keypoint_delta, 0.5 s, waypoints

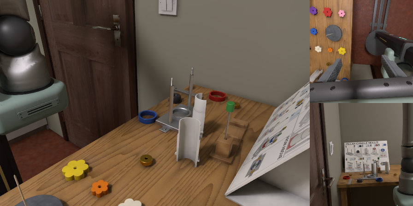R -327 18 352, 0 100 0, -88 0 47, 90. Camera 349, 0 46 89, 100 0 0

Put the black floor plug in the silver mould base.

R583549572497499519503499482
